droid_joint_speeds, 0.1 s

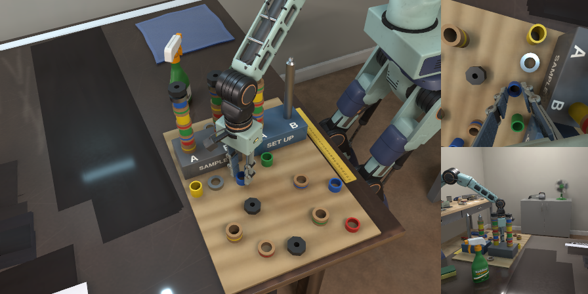R joints -14 63 16 67 -18 52 -3, 610 240 43, 0 1 -100, 58 -81 0, 32. Torso joints 381. Camera 767 851 834, -12 -67 -74, -96 26 -8

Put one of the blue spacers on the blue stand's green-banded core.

[0.08, -0.39, 0.04, 0.28, 0.05, 0.10, -0.01, 0.80, 0.001]
